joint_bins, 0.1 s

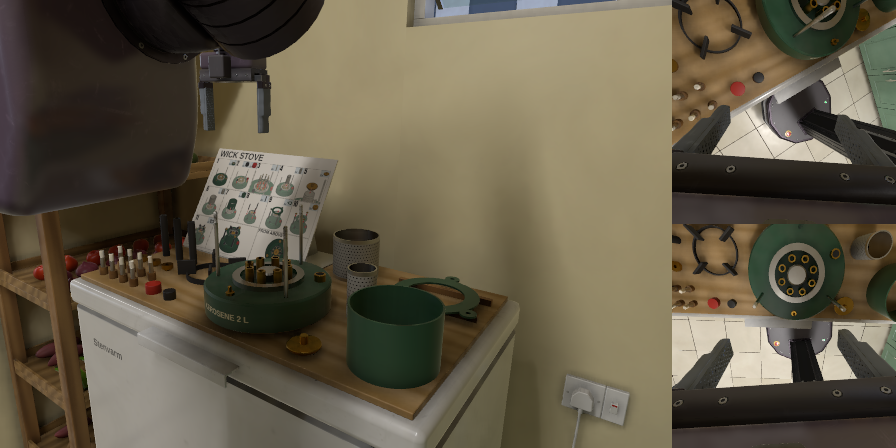R joints 150 -11 -132 93 -28 55 -156, 435 85 369, 0 0 -100, 0 -100 0, 110. L joints 76 90 -72 120 -78 23 87, 375 301 260, 3 -44 -90, -61 -72 33, 110. Torso joints 852. Base. Camera -220 -451 407, 86 44 -25, 46 -89 2

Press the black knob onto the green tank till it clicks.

128 128 128 128 128 128 128 255 167 120 88 126 127 126 120 255 128 128 128 128
